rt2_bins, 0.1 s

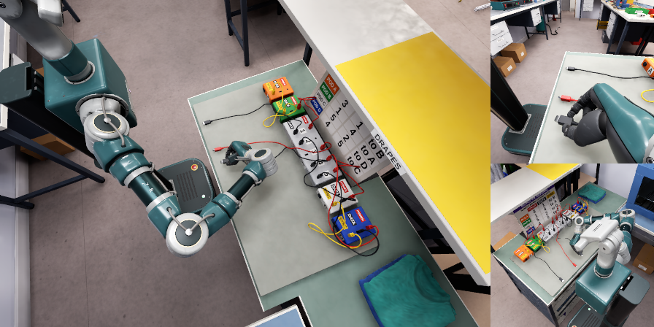R 348 -214 890, -55 10 -83, 18 98 -1, 5, tips 16 32 124, 16 60 126, 6 45 63, -10 42 56, -22 42 51. Base. Camera 325 -592 1723, 9 37 -92, 93 -35 -5

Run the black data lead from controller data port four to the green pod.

0 137 132 137 124 115 115 255 128 128 128 128 128 128 128 128 129 128 128 128 128 128 128 128 128 128
